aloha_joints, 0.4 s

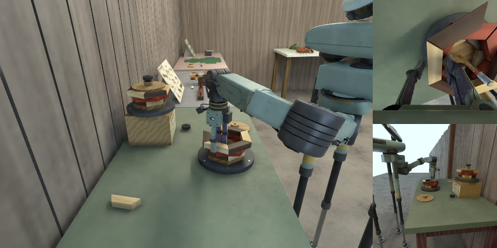R joints -25 108 76 123 67 91 -39, 511 -249 102, 0 0 -100, -88 -47 0, 47. Torso joints 608. Base. Camera 949 362 531, -41 -81 -42, -88 47 -4
[-0.433, 1.887, 1.327, 2.153, 1.173, 1.586, -0.683, 0.39, 0.608, 0.000, 0.000, 0.000]

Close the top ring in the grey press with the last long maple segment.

[-0.437, 1.911, 1.286, 2.113, 1.132, 1.621, -0.662, 0.39, 0.608, 0.000, 0.000, 0.000]
